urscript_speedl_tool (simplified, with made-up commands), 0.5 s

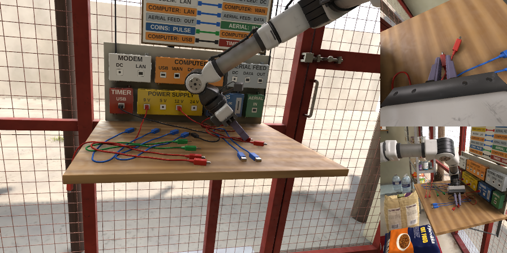R 184 211 728, 71 70 0, 0 -1 -100, 12. Base. Camera 231, 2 26 97, 100 -7 0

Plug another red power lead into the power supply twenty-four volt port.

speedl(in_tool([0.026, -0.001, -0.033, 0.03, -0.05, -0.04]), a=5)
rq_move(255)
set_base([0.000, 0.000, 0.000])
